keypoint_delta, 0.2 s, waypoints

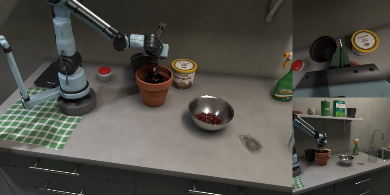R 59 488 914, 20 64 74, 97 -1 -25, 6. Camera 661, 0 62 79, 100 0 0

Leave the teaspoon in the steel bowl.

R494508481513466522501465525
